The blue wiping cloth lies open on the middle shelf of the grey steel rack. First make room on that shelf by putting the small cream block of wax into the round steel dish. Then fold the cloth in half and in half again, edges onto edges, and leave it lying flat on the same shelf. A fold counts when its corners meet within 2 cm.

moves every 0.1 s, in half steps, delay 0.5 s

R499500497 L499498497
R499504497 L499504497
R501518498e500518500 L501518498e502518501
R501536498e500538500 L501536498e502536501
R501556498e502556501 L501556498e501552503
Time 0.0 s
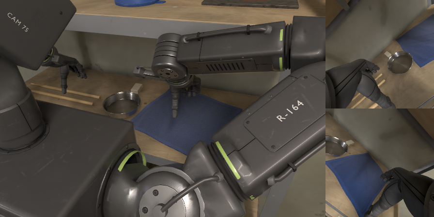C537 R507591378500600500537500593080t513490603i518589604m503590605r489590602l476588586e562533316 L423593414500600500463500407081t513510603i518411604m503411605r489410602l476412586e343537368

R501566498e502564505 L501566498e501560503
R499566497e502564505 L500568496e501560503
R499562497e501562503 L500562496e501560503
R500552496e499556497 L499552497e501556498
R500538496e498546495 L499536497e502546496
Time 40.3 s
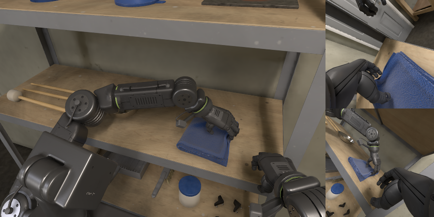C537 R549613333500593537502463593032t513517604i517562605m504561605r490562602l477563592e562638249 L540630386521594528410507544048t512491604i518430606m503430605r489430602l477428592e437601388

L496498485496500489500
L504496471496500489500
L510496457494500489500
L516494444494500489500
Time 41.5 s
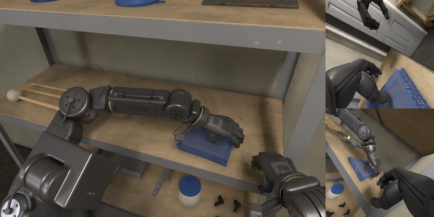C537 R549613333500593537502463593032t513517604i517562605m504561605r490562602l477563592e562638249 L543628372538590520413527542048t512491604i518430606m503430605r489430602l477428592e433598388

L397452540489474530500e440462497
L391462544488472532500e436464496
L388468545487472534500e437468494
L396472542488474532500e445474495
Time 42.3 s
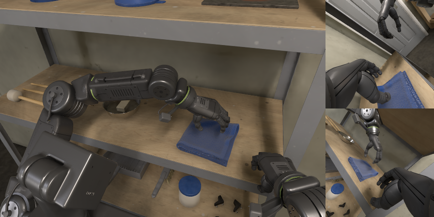C537 R549613333500593537502463593032t513517604i517562605m504561605r490562602l477563592e562638249 L525612377519597517404514524048t512491604i518430606m503430605r489430602l477428592e423590387

hold
hold
hold
hold
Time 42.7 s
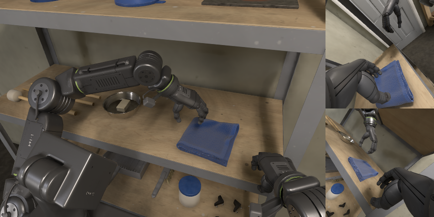C537 R549613333500593537502463593032t513517604i517562605m504561605r490562602l477563592e562638249 L513609382505599513401504514048t512491604i518430606m503430605r489430602l477428592e417588386

hold
hold
hold
hold
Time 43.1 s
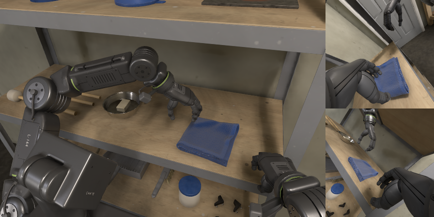C537 R549613333500593537502463593032t513517604i517562605m504561605r490562602l477563592e562638249 L509608383501599512401500510048t512491604i518430606m503430605r489430602l477428592e415586385

hold
hold
hold
hold
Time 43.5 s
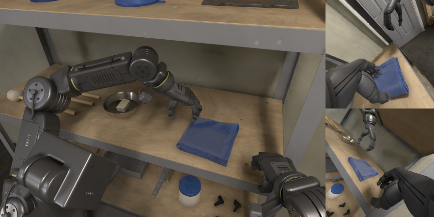C537 R549613333500593537502463593032t513517604i517562605m504561605r490562602l477563592e562638249 L509608383501599512401500510048t512491604i518430606m503430605r489430602l477428592e415586385

hold
hold
hold
hold
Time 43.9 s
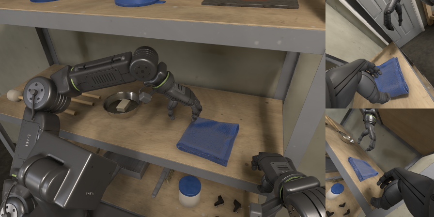C537 R549613333500593537502463593032t513517604i517562605m504561605r490562602l477563592e562638249 L509608383501599512401500510048t512491604i518430606m503430605r489430602l477428592e415586385

done
